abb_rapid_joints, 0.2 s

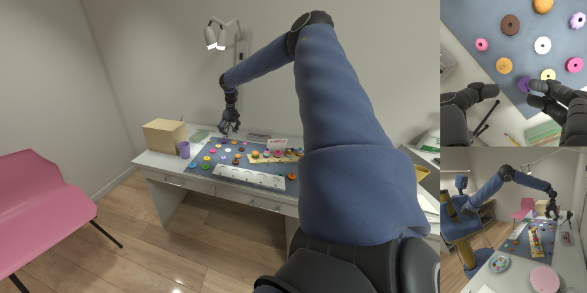R joints -43 139 13 78 -54 41 32, 821 -668 88, 0 1 -100, 9 100 1, 46, tips 0 -35 159, 15 34 160, -15 34 160. Torso joints 446. Base. Head -37 31. Camera 127 -61 535, 68 -52 -52, -60 -80 0
MoveAbsJ [-43.3,139.4,12.6,77.6,-54.2,41.4,32.0], vmax, fine, tool0;
g_MoveTo 46.3;
Set_thumb [0.0,-35.1,158.9];
Set_index [15.2,33.6,159.7];
Set_middle [-15.2,33.6,159.7];
Set_torso [445.9];
Set_base [0.0,0.0,0.0];
Set_head [-37.2,30.9];

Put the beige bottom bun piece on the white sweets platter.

MoveAbsJ [-42.1,138.8,9.9,79.8,-51.4,40.2,23.8], vmax, fine, tool0;
g_MoveTo 46.8;
Set_thumb [0.0,-35.2,158.8];
Set_index [15.2,33.3,159.6];
Set_middle [-15.2,33.3,159.6];
Set_base [-0.1,0.0,0.0];
Set_head [-37.1,31.0];
